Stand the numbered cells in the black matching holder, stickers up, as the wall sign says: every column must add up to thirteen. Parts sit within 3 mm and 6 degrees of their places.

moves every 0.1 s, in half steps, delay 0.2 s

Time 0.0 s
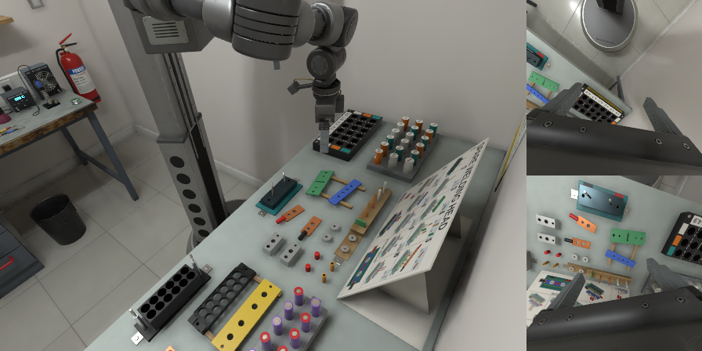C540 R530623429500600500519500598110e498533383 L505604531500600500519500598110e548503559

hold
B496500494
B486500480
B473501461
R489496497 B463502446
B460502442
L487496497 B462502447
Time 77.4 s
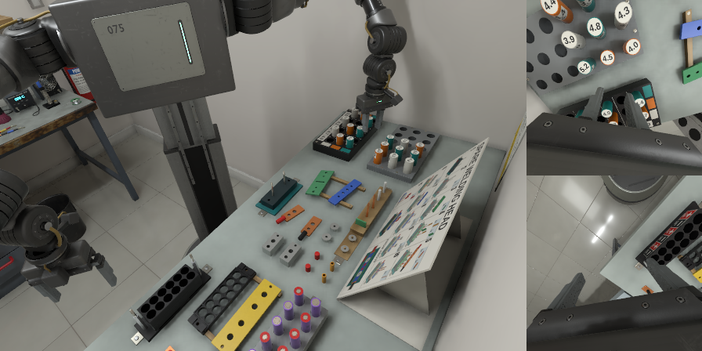C540 R385646339500600500597500524110e330557349 L584654480500600500405500468038e568540520

L548550493499488498500
L522554496499494498500
L506548498
L500534500
L499518502
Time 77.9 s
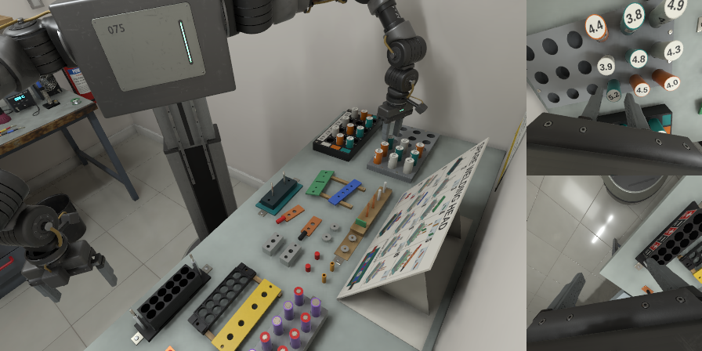C540 R385646339500600500597500524110e330557349 L595665478499600500409499458038e575545508

L499508502
hold
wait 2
L500498500500500500462
hold
hold
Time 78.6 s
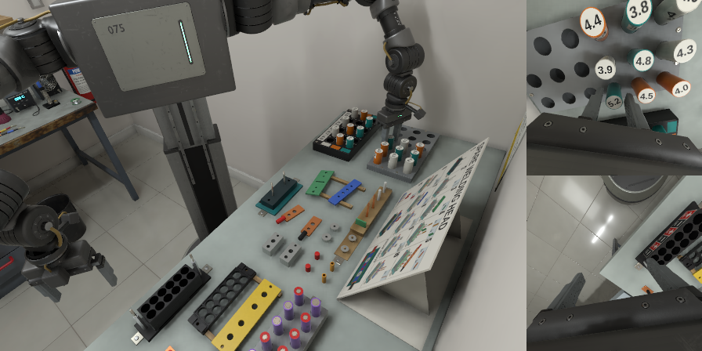C540 R385646339500600500597500524110e330557349 L595667478500600500409500458038e576545507

hold
hold
hold
hold
hold
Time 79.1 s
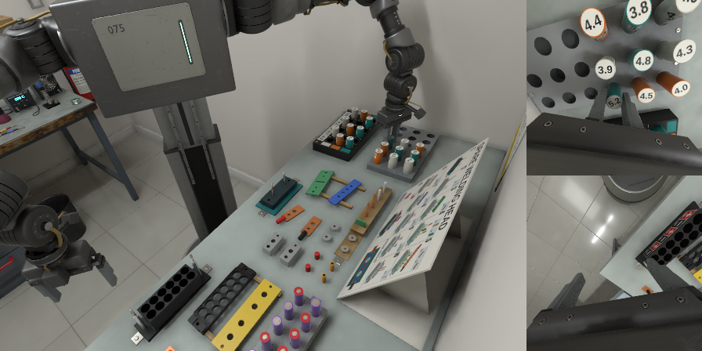C540 R385646339500600500597500524110e330557349 L595667478500600500409500458025e576545507

L500490500
L500472500
L499444502
L497418505
L497412526502504499500
L497422555500512500500
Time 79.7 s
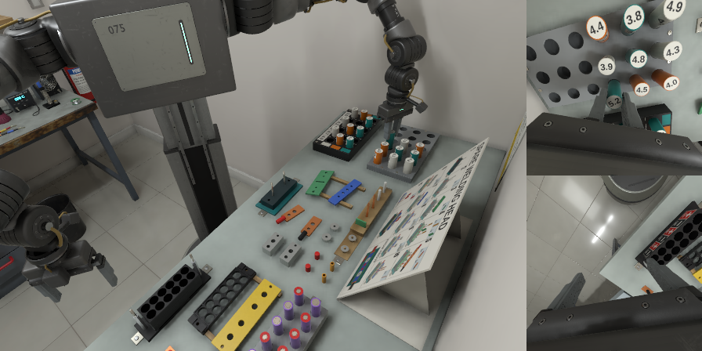C540 R386646339500600500597500524110e330557349 L595657479500600500409500458025e572541514

L496450582500520500500e454466567
L497476601500522500500e455472560
L495494607501524502500e458478551
L495498609500524500500
L495504607500524500500
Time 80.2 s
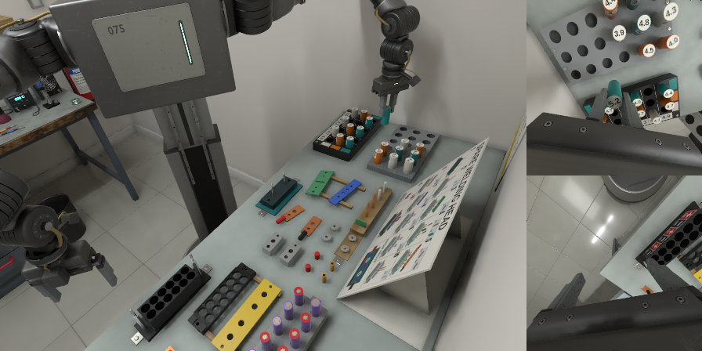C540 R385646339500600500597500524110e330557349 L594646499500600500404500473025e561533529

L495516601500522500500
L497532578500516500500e484512519
L498548544502510499500e500534506
L500550515
L501538502
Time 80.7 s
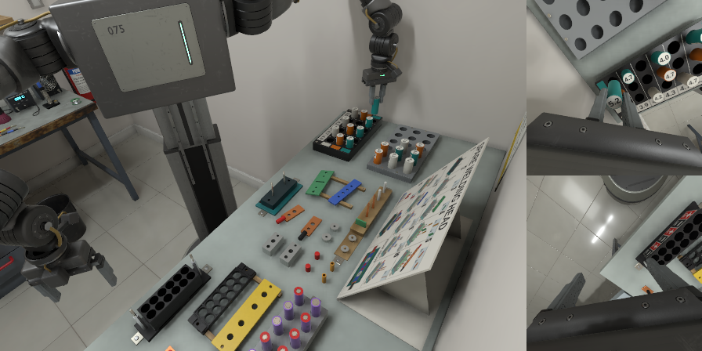C540 R385646339500600500597500524110e330557349 L592652520500600500401500489025e556534535

L500522500
hold
hold
hold
L500500500
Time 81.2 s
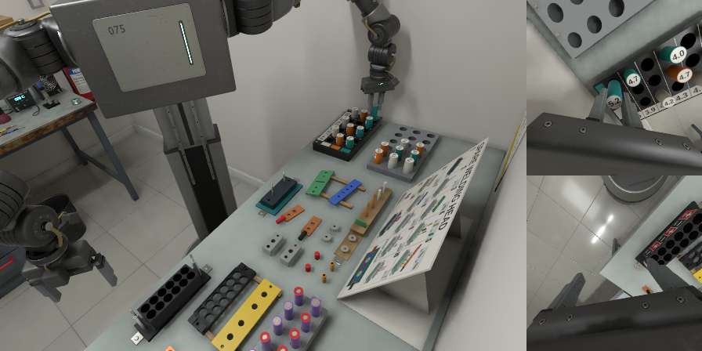C540 R385646339500600500597500524110e330557349 L593657521500600500401500490025e557538534

L500502500
L500510500
L499520498
L499532498
L500540500
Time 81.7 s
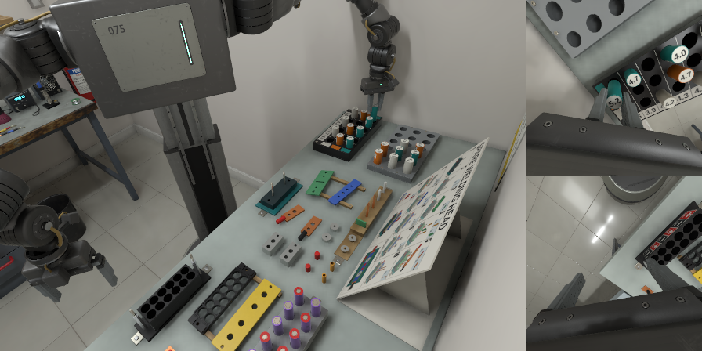C540 R385646339500600500597500524110e330557349 L593659521500600500401500490025e558539533

L500536500
L500526500
L500512500
hold
L498502501
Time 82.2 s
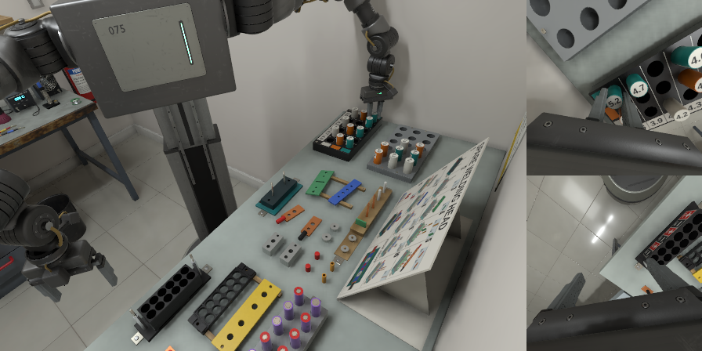C540 R385646339500600500597500524110e330557349 L593667521500600500401500490025e560545531

hold
hold
L500502500500500500513
hold
hold
hold
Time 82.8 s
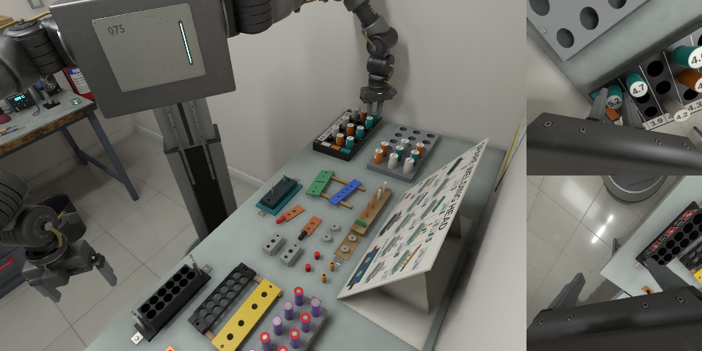C540 R385646339500600500597500524110e330557349 L593667521500600500401500490036e560545531

L500484500
L498458501e487470514
L502438485500502500500e490456509
L509432456498504501500e501458496
L516448423498506501500e520470474
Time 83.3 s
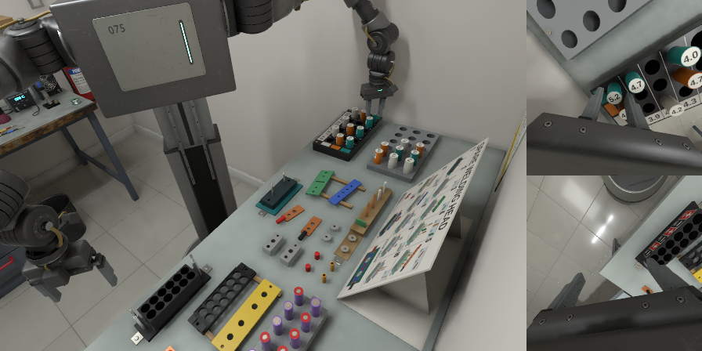C540 R385646339500600500597500524110e330557349 L593660520500600500400500490038e558540533

L522472400500508500500e534490457
L527494387500510500500e546512442
L528502384500510500500e545520440
L527500387500508500500e545522431
L523500388500508500500e541524432
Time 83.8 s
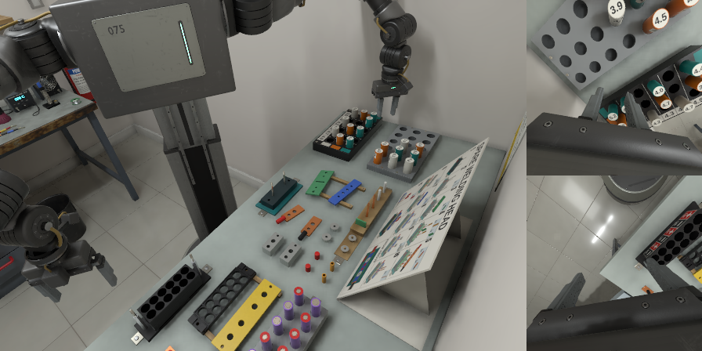C540 R386646339500600500597500524110e330557349 L599653495500600500400500497038e567538522

L521510395500508500500
L521528405500508500500
L515548436
L508558469
L502552493
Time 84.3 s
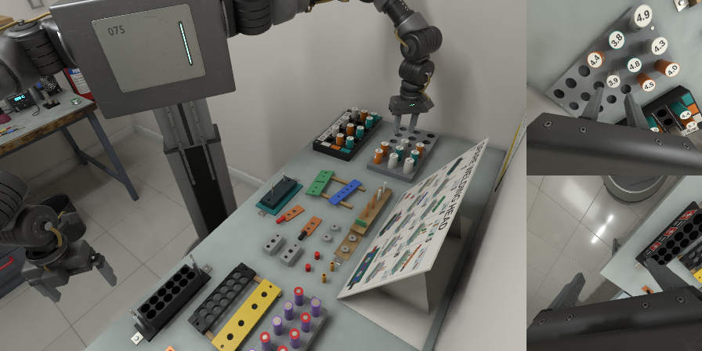C540 R385646339500600500597500524110e330557349 L605658471500600501400500504038e577544504

L499538504
L499520502
L498508501
hold
hold
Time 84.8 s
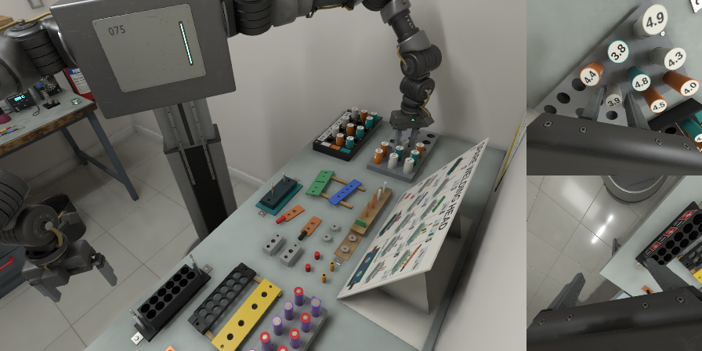C540 R385646339500600500597500524110e330557349 L605667470500600500400500504038e579547497

hold
L499500502500502500462
hold
L500500500500500500500
hold
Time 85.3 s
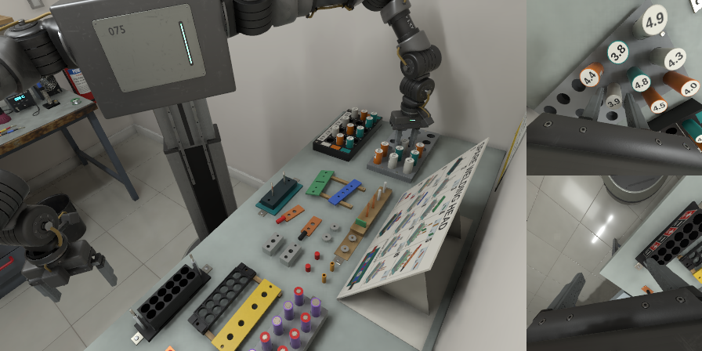C540 R385646339500600500597500524110e330557349 L605667470500600500400500504026e579547497

L500496500
L500476500
L498450501
L493420506
L488402518
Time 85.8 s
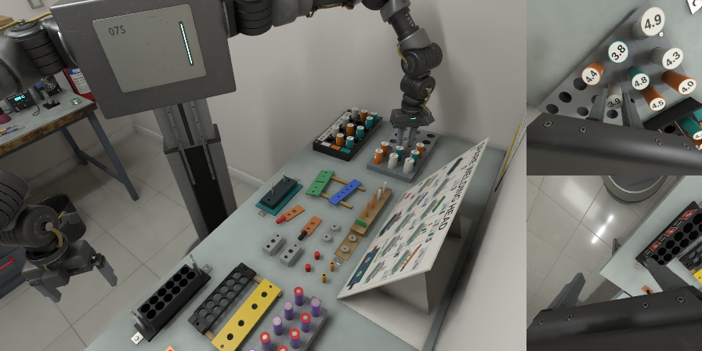C540 R386646339500600500597500524110e330557349 L605663470500600500400500504025e578545500

L472416549500496500500
L454446579500494500500e451464593
L442474599500494500500e443472595
L439492602499494502500e442474583
L438500605501494502500e438476577
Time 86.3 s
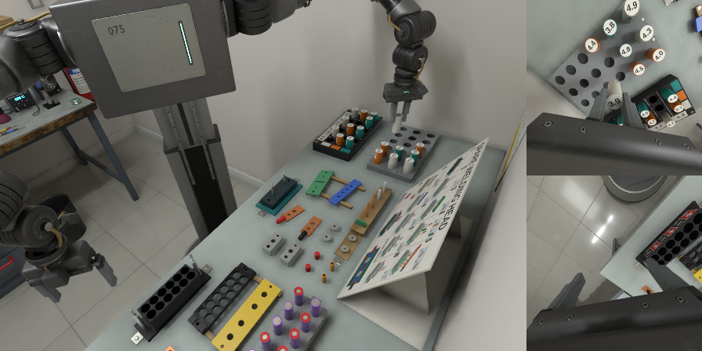C540 R385646339500600500597500524110e330557349 L597646484501600500400501501025e567536521

L437498603500494500500e432476577
L437498601500494500500e431478571
L437500603501492502500e432480562
L439506602501492502500e429484559
L445516594500494500500e435496551
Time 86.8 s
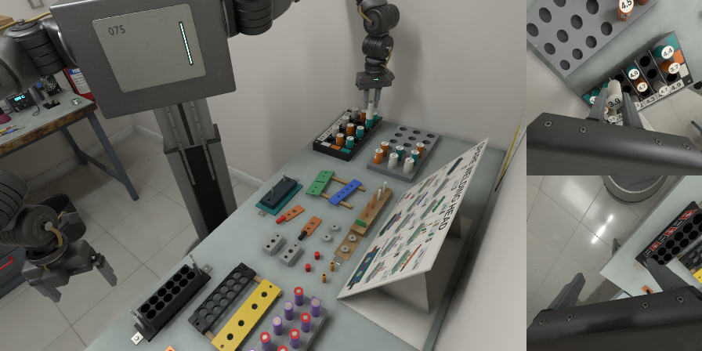C540 R385646339500600500597500524110e330557349 L580646510500600500400500495025e550531540

L459536569e458518535
L476552540500498500500e484538517
L492552517
L499538504
L500518500
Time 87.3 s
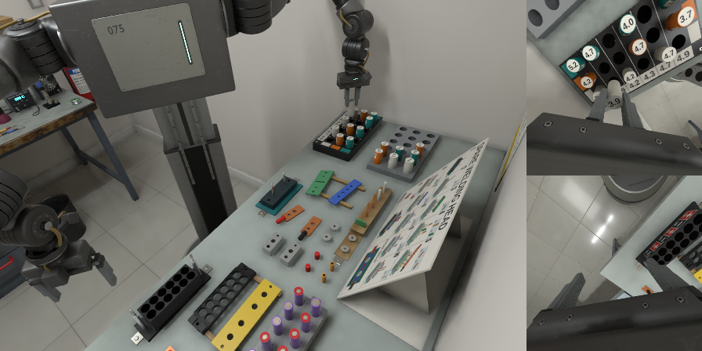C540 R385646339500600500597500524110e330557349 L571655525500600500400500492025e541536547

L499504498
hold
hold
hold
L502510501
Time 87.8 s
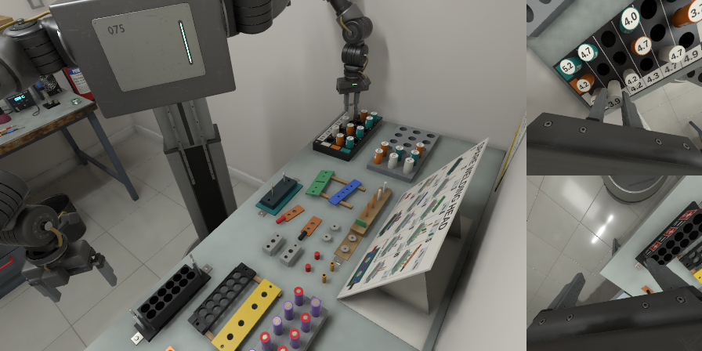C540 R385646339500600500597500524110e330557349 L571657525500600500400500492025e541538547

L501522502
L501532502
L500536500
L500534500
L500528500
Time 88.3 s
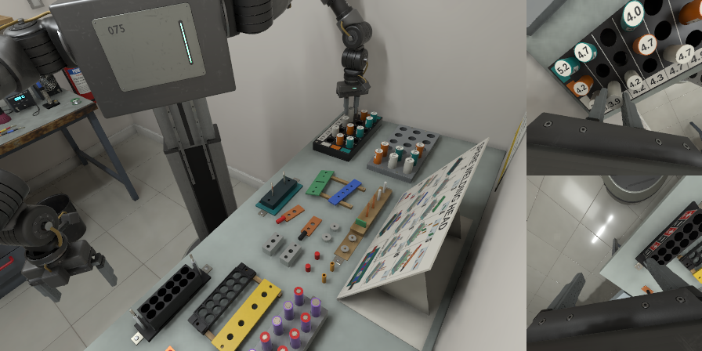C540 R385646339500600500597500524110e330557349 L571663526500600500400500492025e543542546

hold
L500504500
hold
hold
L500500500500500500513
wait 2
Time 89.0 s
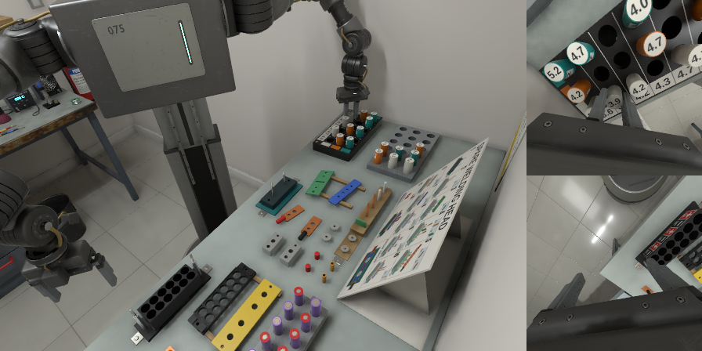C540 R385646339500600500597500524110e330557349 L571667525500600500400500492025e544546546

hold
hold
hold
L500484500e493490506
L500458500e490466507
L509438487500498500500e496454501
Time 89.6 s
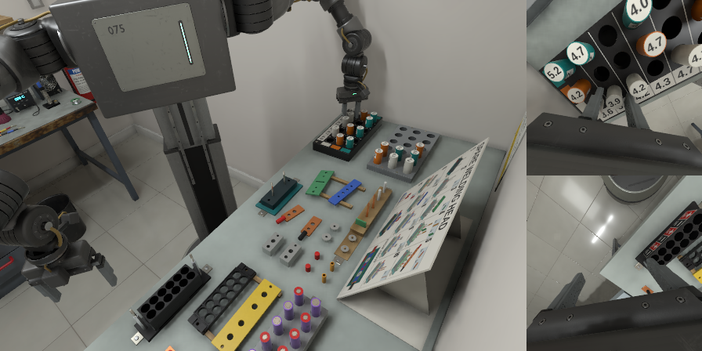C540 R385646339500600500597500524110e330557349 L571667525500600500400500492038e543545546

L524434460500496500500
L543448432500494500500
L558474411500494500500
L566496403500492500500e570516439
L568502400500492500500e571526433
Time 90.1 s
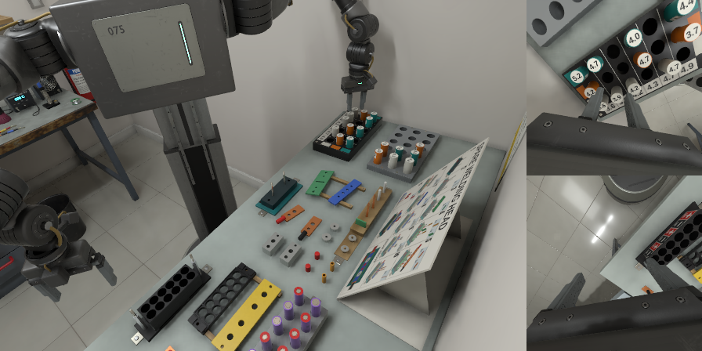C540 R385646339500600500597500524110e330557349 L577653517500600500401500489038e549536541

L566500403500492500500e564526432
L564498403500492500500e561522429
L562498402500490500500e558522426
L564500401500492500500e559520419
L566500403500492500500e553520413
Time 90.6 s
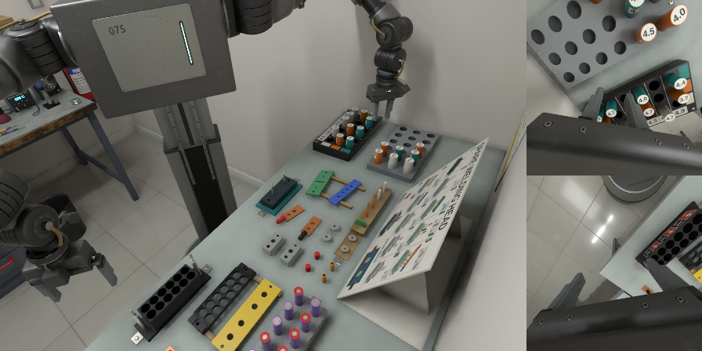C540 R385646339500600500597500524110e330557349 L595653492500600500402500482038e566542523

L564502403500492500500e547520408
L560510409499492498500
L552526419499494498500
L537544446502496499500
L518556474
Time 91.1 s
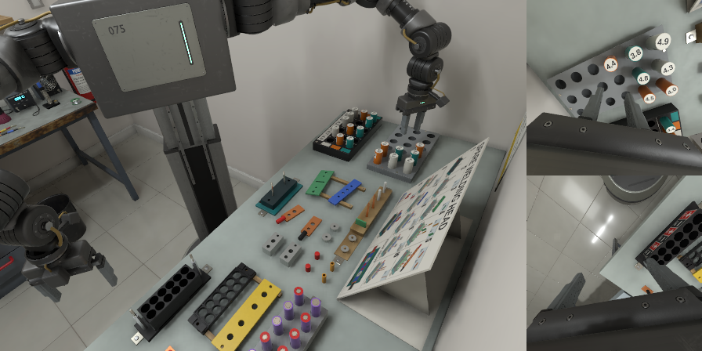C540 R385646339500600500597500524110e330557349 L611655468500600500403499474038e578547500

L505554495499498498500
L499540502
L499522502
hold
hold
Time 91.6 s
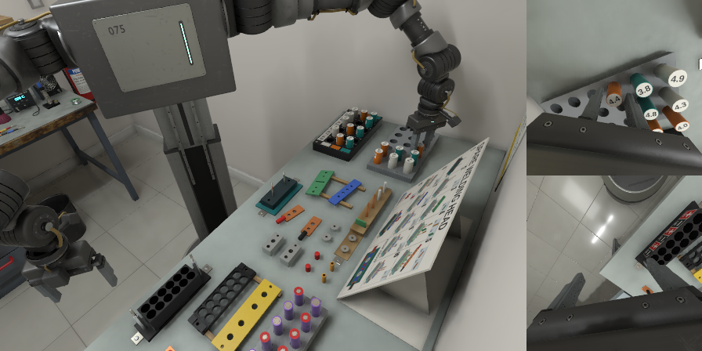C540 R385646339500600500597500524110e330557349 L615667462500600500404500473038e582550487

hold
hold
L499500502500500500462
hold
hold
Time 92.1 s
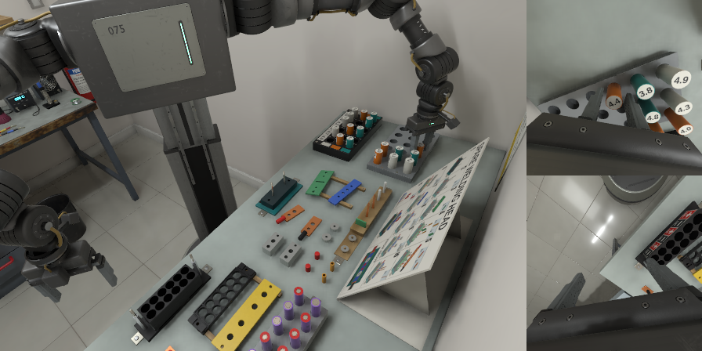C540 R385646339500600500597500524110e330557349 L615667462500600500404500473036e582550488

hold
L500496500
L500480500
L500456500
L497428503
L493408510500502500500
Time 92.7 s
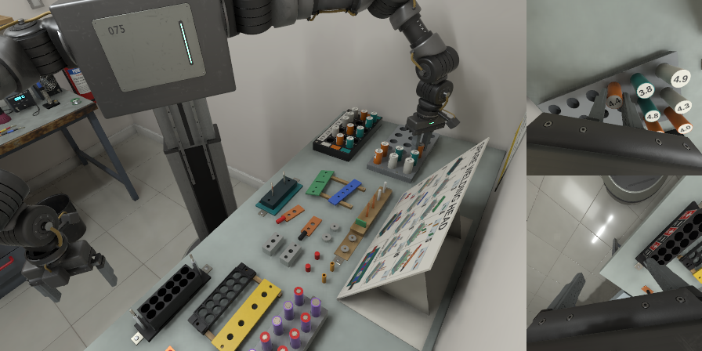C540 R386646339500600500597500524110e330557349 L615665463500600500404500473025e581549491

Re500502500 L477416536500504500500e476472577
L461434563501506502500e466470586
L449464585501506502500e460474594
L445486592500508500500e454478590
L441498595500508500500e451480584
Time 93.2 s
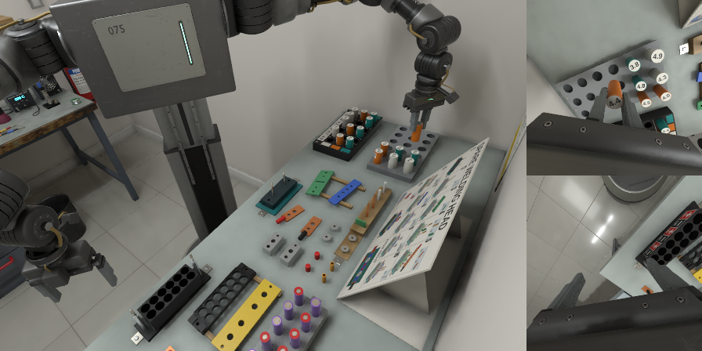C540 R385646339500600500597500524110e330557349 L609646471500600500403500476025e573543512

L441500595500508500500e447480579
L441500595500508500500e446480573
L443498593501508502500e441478572
L441498595501508502500e440478567
L441502595500508500500e438482561
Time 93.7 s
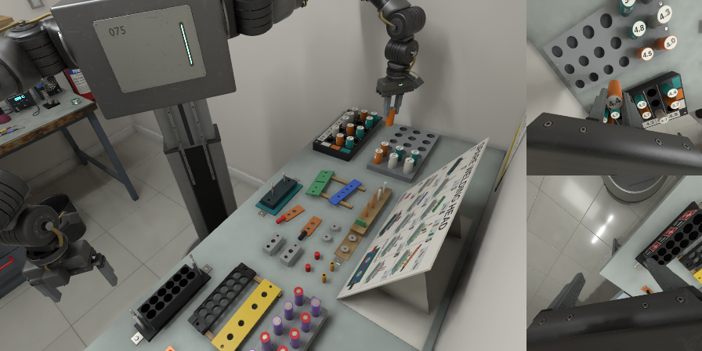C540 R385646339500600500597500524110e330557349 L594646495500600500402500483025e559537532

L444510590500508500500e436486559
L448522583500508500500
L466538555
L483550528
L498548507
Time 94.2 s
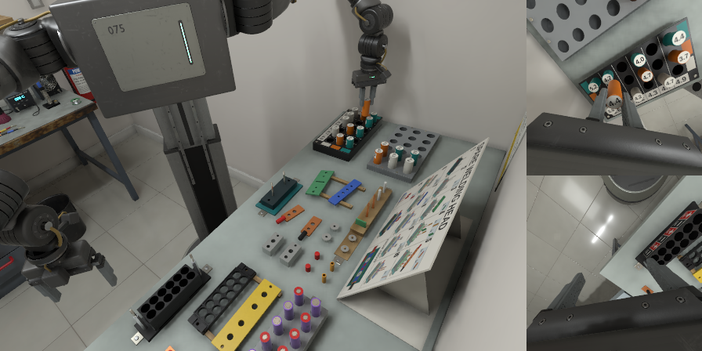C540 R385646339500600500597500524110e330557349 L580649517500600500401500490025e545536544

L502534499
L500516500
hold
hold
hold
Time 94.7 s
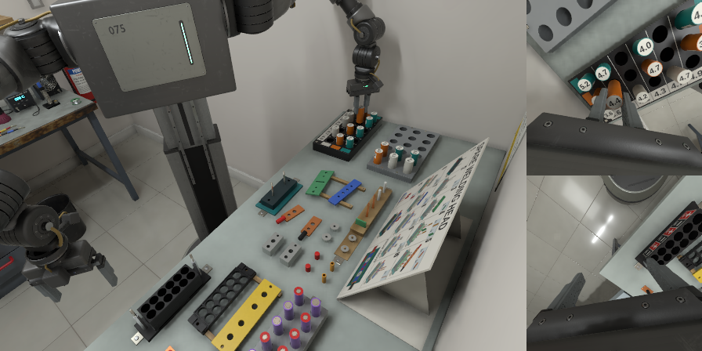C540 R386646339500600500597500524110e330557349 L579658519500600500401500490025e547541544

hold
L502510499
L500520500e502518499
L500532500e503532497
L500536500
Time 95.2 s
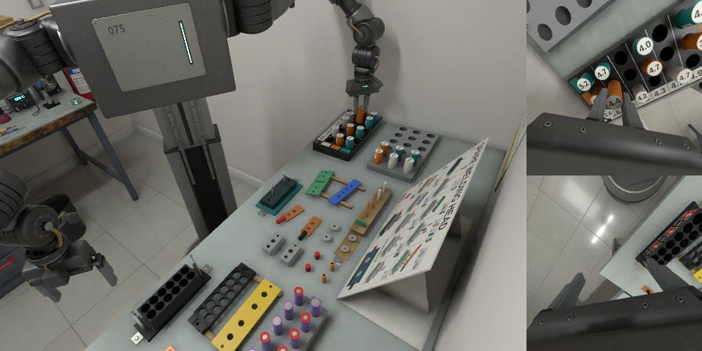C540 R385646339500600500597500524110e330557349 L579659519500600500401500490025e547543543

L500534500
L500526500
L500514500
L500504500
hold
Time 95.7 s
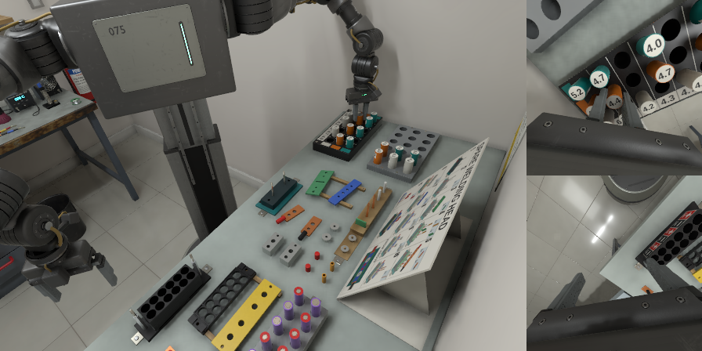C540 R385646339500600500597500524110e330557349 L579667519500600500401500490025e548549542

hold
L500500500500502500513
hold
L500500500500500500500
hold
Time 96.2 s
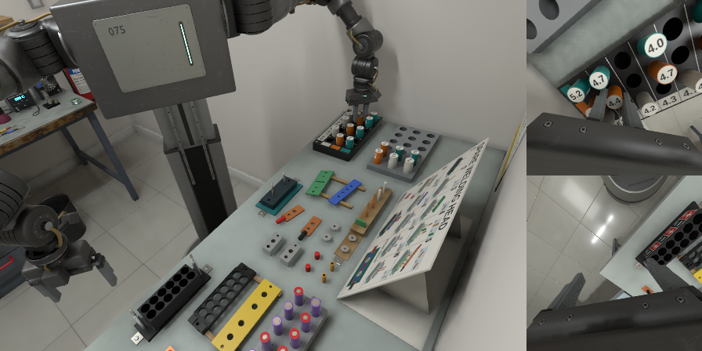C540 R385646339500600500597500524110e330557349 L579667519500600500400500491032e548549542

L500496500
L500472500
L499446496
L502434470500502500500e501456498
L508440440500506500500e517464485
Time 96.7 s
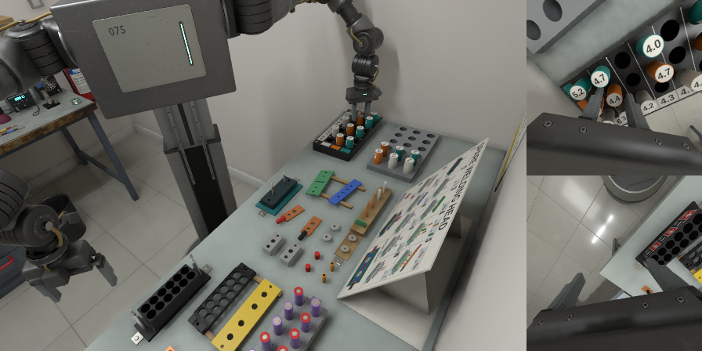C540 R386646339500600500597500524110e330557349 L579662519500600500400500490038e548544543

L516460408500510500500e540486464
L518484393500510500500e556504447
L520500384500510500500e560520440
L520502384500510500500
L518500387498512501500
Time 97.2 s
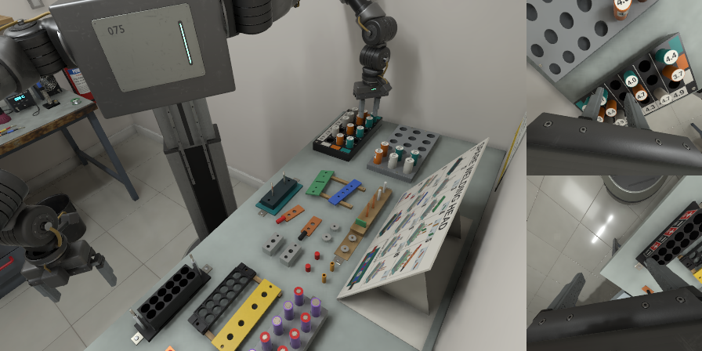C540 R385646339500600500597500524110e330557349 L583653497500600500400500497038e558541534

L515502390500510500500
Re500498500 L514518403500508500500e552522419
L513538420500508500500e545524421
L510554454e534518435
L504556484e524512446
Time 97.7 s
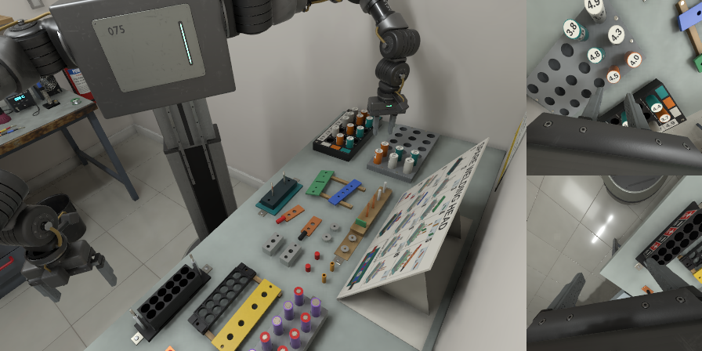C540 R385646339500600500597500524110e330557349 L587657471500600500400500506038e572546514

L500546500e518504460
L499528502e512500470
L497514503
L498504501
hold
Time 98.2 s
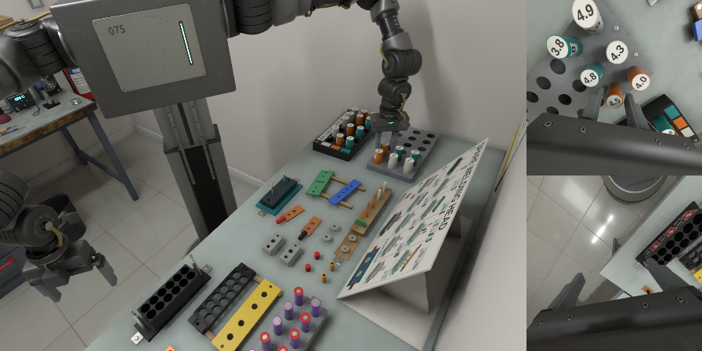C540 R385646339500600500597500524110e330557349 L588667469500600500400500506038e577547504

hold
hold
L500498500500500500462
hold
L500500500
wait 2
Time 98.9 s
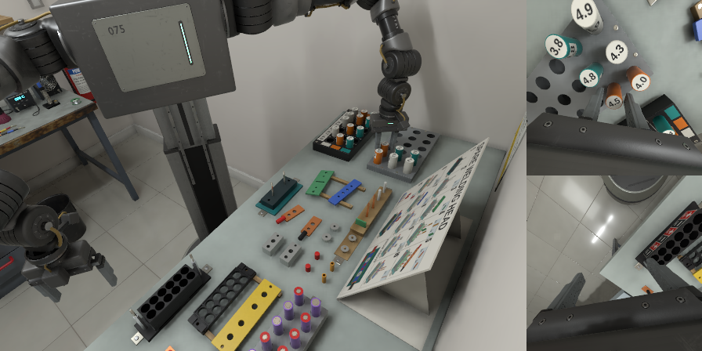C540 R385646339500600500597500524110e330557349 L588667469500600500400500506025e577547504

hold
L500488500
L500466500
L497438503
L490410509
L474406526500496500500e459476578
